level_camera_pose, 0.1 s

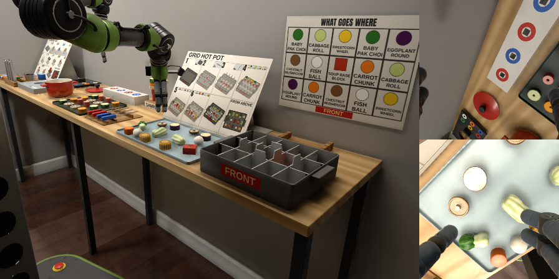R -168 265 1073, 1 100 0, 19 0 -98, 68, tips 0 -43 146, 12 42 147, -12 42 147. L -462 117 1550, 17 84 52, -36 54 -76, 126, tips 0 75 145, 12 -74 147, -12 -74 147. Base. Camera 369, 0 35 94, 100 -1 0
R458566518501600500519500402068t500500500i500500500m500500500 L384529638517584552464554424126t500500500i500500500m500500500 B500500500

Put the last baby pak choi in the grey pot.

R444573523500600500528500404068 L384529637
